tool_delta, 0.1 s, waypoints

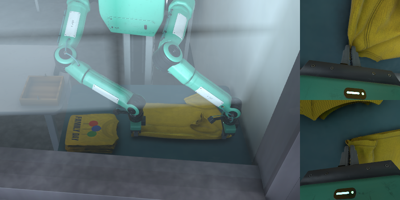R -28 1201 1026, 0 100 8, -2 -8 100, 3. L 397 1200 1020, 0 100 8, -2 -8 100, 4. Base. Camera 1230, 2 69 72, 100 -3 0

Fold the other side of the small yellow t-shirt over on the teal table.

R505502480498500499499 L505502480498500500498 B500499500
